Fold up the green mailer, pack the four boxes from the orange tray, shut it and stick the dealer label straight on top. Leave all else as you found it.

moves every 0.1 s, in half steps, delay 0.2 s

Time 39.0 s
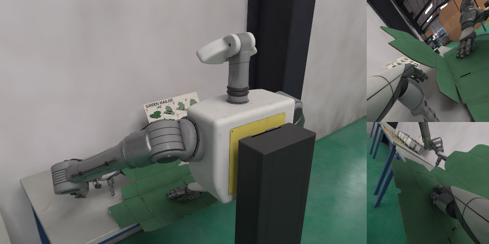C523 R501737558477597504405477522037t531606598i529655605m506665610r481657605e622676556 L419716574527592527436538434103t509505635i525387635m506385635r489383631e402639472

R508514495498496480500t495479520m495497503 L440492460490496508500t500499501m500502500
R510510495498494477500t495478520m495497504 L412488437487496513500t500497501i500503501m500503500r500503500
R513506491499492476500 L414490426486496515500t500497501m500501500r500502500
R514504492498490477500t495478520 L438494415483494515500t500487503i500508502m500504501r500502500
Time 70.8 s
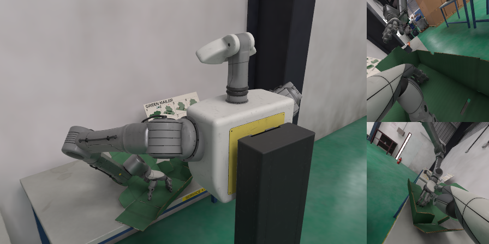C523 R520699601470594484417466457040t530604601i529655605m505665610r480655607e624614600 L466725567501600502422501438099t509506633i525393636m504389634r489391631e406621499

hold
hold
R499498497
hold
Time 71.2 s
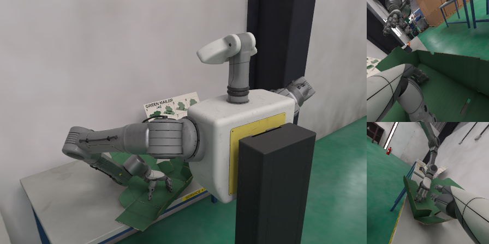C523 R527695602471595489411469467040t530604601i529655605m505665610r480656606e632609596 L466725567501600502422501438099t509506633i525393636m504389634r489391631e406621499

Rt499498503i500498502
Rt495478520i499489511m500493507r501498502
Rt487442534i498475521m501480516r503488511
Rt482406531i497467525m502465522r506473520
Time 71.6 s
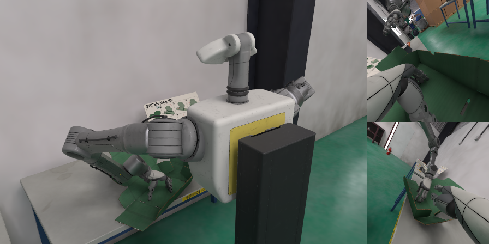C523 R528695601471595489411469467040t530604602i529655605m505665610r480656606e632609596 L466725567501600502422501438099t509506633i525393636m504389634r489391631e406621499

Rt484407514i497469519m502462518r507470519
Rm501468509r505470515
Ri499490504m500481503r503483507
Rt499489497r501490503
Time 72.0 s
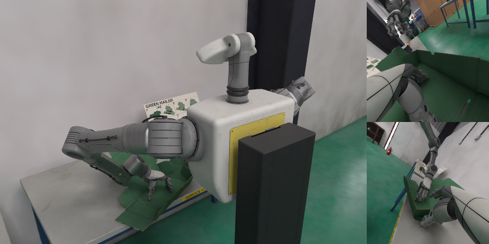C523 R527695602471595489411469467091t513520638i526622631m507632632r486632624e632609596 L466725567501600502422501438099t509506633i525393636m504389634r489391631e406621499

Rr500496501
R494500491500504500500t500501500i500497501m500499500r500496500
R482500479501512498500i500498501m500497501
R474498470499516497500t501504501i500496501m500496501r500497500
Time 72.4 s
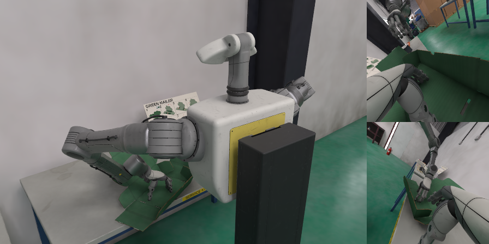C523 R527695602471595489411469467104t509490633i525612635m507613635r489614631e632609596 L466725567501600502422501438099t509506633i525393636m504389634r489391631e406621499

R472498466501518498500t500504501m500499500r500497500
R472500466500518500500t500510502i500494501m500498500r500495500
R474500467500518500500t500502500i500499500r500497500
R475500468501516498500t500502499i500497499m500496499r500495500
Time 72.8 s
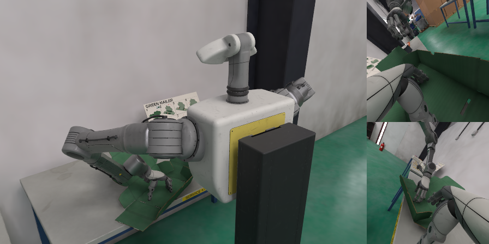C523 R523695597471595492408470476099t509494634i525608636m507610636r489610631e632610596 L466725567501600502422501438099t509506633i525393636m504389634r489391631e406621499

R475500468501516498500m500496500
R474500470500518500500t500502499i500497499m500495500r500495500
R477502473500518500500t501503500i500496500m500494500
R478502474501518498500t501505500i500494500r500495500
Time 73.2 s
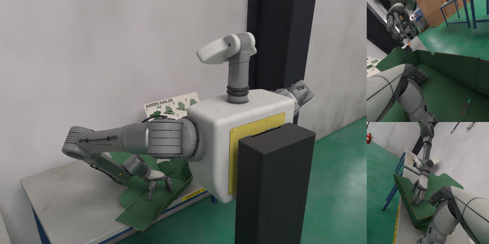C523 R518695591472596496405471487091t510498634i524604635m507607635r489604631e632614596 L466725567501600502422501438099t509506633i525393636m504389634r489391631e406621499

R478502474499518497500t501504500m500495500
R478502474499518497500t501505500i500495500m500495500r500495500
R480504475501516498500m500495500
R481504478501516498500t501505500i500496500m500495500r500495500
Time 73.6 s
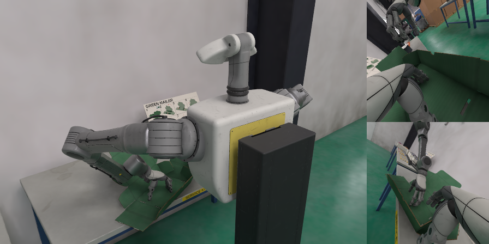C523 R514696586472596499404472500081t511503634i524598635m507601635r489599631e630618596 L466725567501600502422501438099t509506633i525393636m504389634r489391631e406621499

R482502479501518498500t500503500m500499500
R483504482501518498500t500511500i500494500m500498500r500495500
R483506482501518498500t500502500i500497500m500497500r500498500
R485506483500518500500t501504500i500495500m500495500r500495500
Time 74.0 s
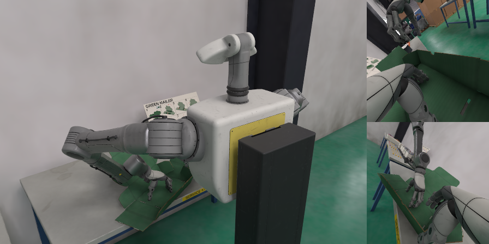C523 R510697582474597502404474512071t512508634i524594635m506595635r489594631e627623596 L466725567501600502422501438099t509506633i525393636m504389634r489391631e406621499

R485506483500518500500t500501500m500495500
R486506484501518498500t501504500i500495500m500495500r500495500
R487506487501516498500m500495500
R489508488501516498500t501504500i500495500m500495500r500495500
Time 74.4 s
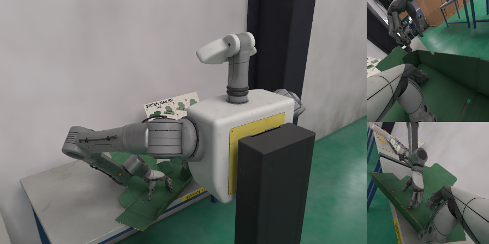C523 R507698579475597505406474524061t512512634i524589635m506591635r489589631e624630595 L466725567501600502422501438099t509506633i525393636m504389634r489391631e406621499

R489510491501518498500t501504500m500495500
R489508491501518498500t500507500i500496500m500498500r500495500
R491508492501518498500t500499500i500499500m500499500r500499500
R491510492499516497500t500501500i500497500m500497500r500497500
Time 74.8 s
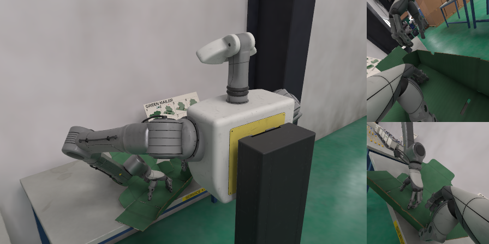C523 R505700577477597508410475535051t513517634i524584635m506585635r489584631e620637594 L466725567501600502422501438099t509506633i525393636m504389634r489391631e406621499

R493512496499516497500t500503500i500497500m500495500r500497500
R492518497501512498500t501504500m500495500
R490534501t500503500m500499500
R489548502t501511498i500493499m500497499
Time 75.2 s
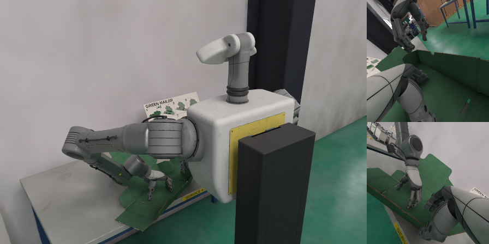C523 R503702576479597510414477546046t513519634i524580635m506582635r489581631e616643592 L466725567501600502422501438099t509506633i525393636m504389634r489391631e406621499

R489558507t500499500i501500500m500499500
R491548506t500507499i500497499m500497499e490522489
R496526502t499495501i500503501m500501501e493510496
Re496500500
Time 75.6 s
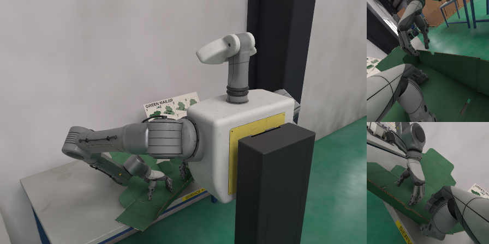C523 R501711577480597511415477548033t515527633i525575635m506578635r489579631e613649589 L466725567501600502422501438099t509506634i525393636m504389634r489391631e406621499

Rt499496501
Rt500500501i500499500m500499500r500497500
Rt500506499i500496499m500498499
Rt500502500i500498500m500498500r500499500
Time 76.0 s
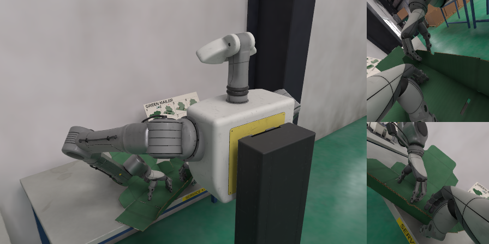C523 R500715578480597511415477548039t514523634i525578636m506579636r489579631e613651588 L466725567501600502422501438099t509506633i525393636m504389634r489391631e406621499

Rt500501500m500499500r500498500
Rt501509498i500496499m500498499r500497500
Rt500501500i500499500m500499500r500499500
Rt500503500i500498500m500499500r500499500
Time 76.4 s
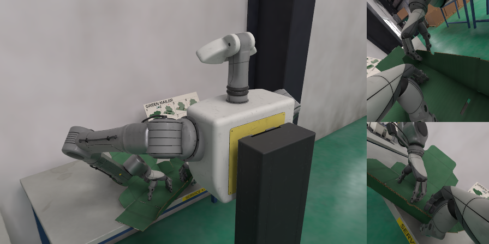C523 R500715577480597511415477548035t514526634i525576636m506577635r489576631e613651588 L466725567501600502422501438099t509506633i525393636m504389634r489391631e406621499

Rt500509498i500494499m500496500
Rt500500501i500498500m500498500r500497500
Rt500498500i500501500m500501500r500497500
Rt500503500i500498500m500499500
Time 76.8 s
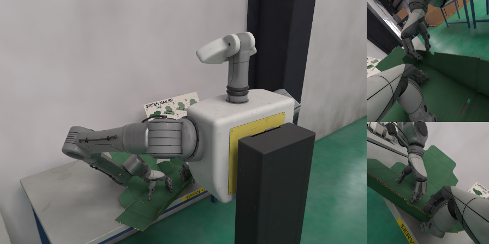C523 R500715577480597511415477548022t516534633i525571635m506574635r489575631e613651588 L466725567501600502422501438099t509506634i525393636m504389634r489391631e406621499

Rt500498500i500500501m500499500
Rt500501500i500496500m500496500r500497500
Rt500499501m500496500
Rt500501500i500498499m500501500
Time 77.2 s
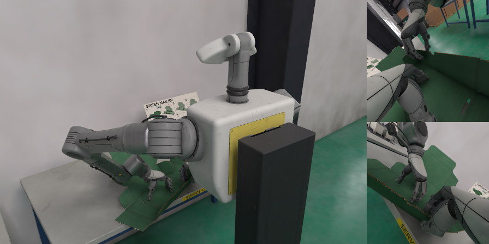C523 R500715577480597511415477548023t516533633i525571635m506573635r489572631e613651588 L466725567501600502422501438099t509506634i525393636m504389634r489391631e406621499

Rt501511497i499494498m500498499
Rt500500501i500500501m500498500
Rt500506499i500498500m500497500
Rt500511497i500495499m500496499
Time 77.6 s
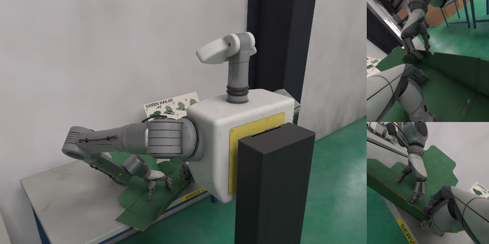C523 R500715577480597511415477548015t516537633i524566634m506571635r489569631e613651588 L466725567501600502422501438099t509506633i525393636m504389634r489391631e406621499

Rt499497500i500501500m500500501
Rt499495502i500501501m500498501r500497500
Rt499495502i500503501m500501501
Rt500507498i500496499m500498499r500495500
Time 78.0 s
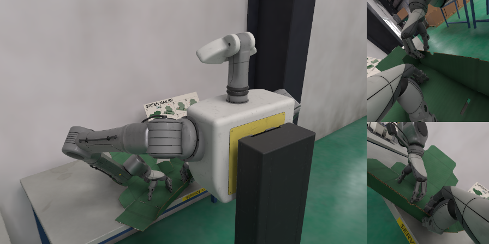C523 R500715577480597511415477548010t517540632i524565634m506568635r489569631e613651588 L466725567501600502422501438099t509506633i525393636m504389634r489391631e406621499

Rt500501500i500499500m500498500r499500500
Rt500501500m500499500r500498500
Rt500508498i500496499m500497499
Rt500498501i501500500m500499500r500499500
Rt500501500i500499500m500499500r500499500
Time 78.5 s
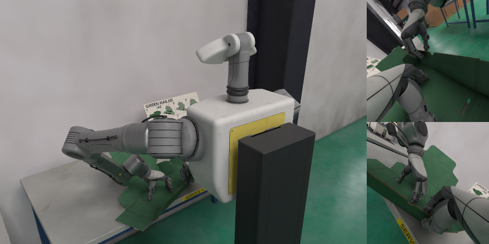C523 R500715577480597511415477548011t517539634i524565635m506566635r488566631e613651588 L466725567501600502422501438099t509506633i525393636m504389634r489391631e406621499

Rt500506498i499497499m500498499r500497500
Rt502518493i498490497m500494498
Rt499497501i500501501m500500501r500499500
Ri501503501m500501501r500499500
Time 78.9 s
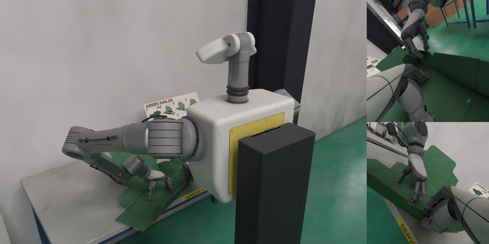C523 R500715577480597511415477548006t517542633i524563635m506565635r489564631e613651588 L466725567501600502422501438099t509506633i525393636m504389634r489391631e406621499

Rt500504499i500497499m500501500r500498500
Rt502518493i499490496m500495498r500499500
Rt502524490i498487495m500494497
Rt501518492r500496499
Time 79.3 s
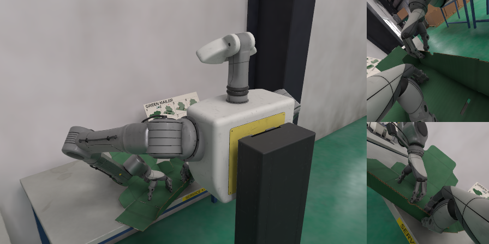C523 R500715577480597511415477548006t517541634i525563635m506563635r489562631e613651588 L466725567501600502422501438099t509506633i525393636m504389634r489391631e406621499

Rt501519491i498488495m500495498r500495498
Rt501519491i498487495
Rt501520491
Rt501520491m499495498
Rt501521491m499494498
Rt501521491i499487495
Rt501521491
Rt501521490 L501502491t500500501i500499499m502502501
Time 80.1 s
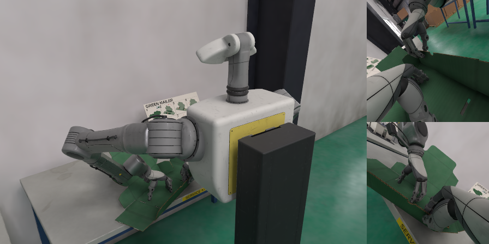C523 R500715578480597511415477548000t518546632i524560634m506561634r489561631e613651588 L466725567501600502422501438099t509506633i525393636m504389634r489391631e406621499

Rt501521490 L501482491t500501500i500498499m502501501r500499500
Rt501521490 L498460492t500503500i500497500m502500501r500497500
Rt501521490 L494444491t499504499i500496499m501497500r500496500
R499498494499504497500t501521490 L484444480
R493498489495508492500t501521490 L465446466500498500500
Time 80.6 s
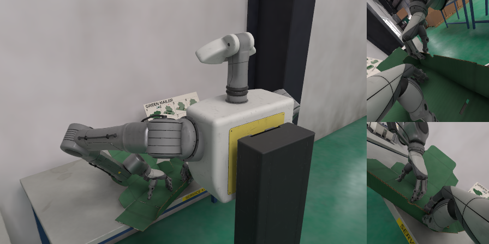C523 R500715578480597511415477548000t518546633i525560634m506561634r489560631e613651588 L466722566501600501421501438101t509507634i525390635m506390635r489390631e405617500

R489496484493512489500t501521490 L444448446500496500500
R488496481493514489500t501521490 L427450428498496499500
R490494479493514489500t501521490 L411450413
R492496479493514489500t501521490 L398452400497498501500
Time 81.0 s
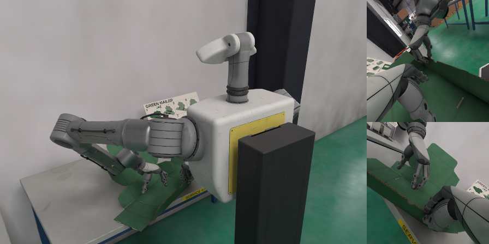C523 R499714576484598509417482552000t518546633i525560634m506561634r489560631e609651589 L460711560500600501422501437104t509510633i525392636m507387635r489387631e399606492

R492496479493514489500t501521490 L414462415
R492498479493514489500t501521490 L456482453
R493498481492516490500t501521490i497487494e458510502
R495500482492516490500t501521490
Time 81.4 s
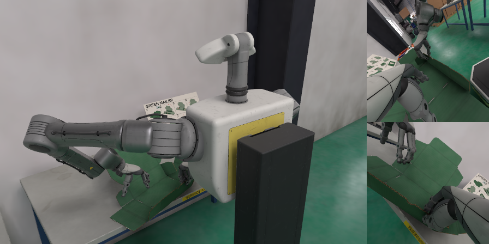C523 R498714572492600505421491561000t518546633i525560634m506561634r489560631e603654589 L441701542500600501423500436104t509510633i525393636m507387635r489387631e391597468

R497500479494516491500t501521490
R498498473494518494500t501521490i498487495
R499498468498518496500t501521490
R500498467499520497500t501522490r500497499
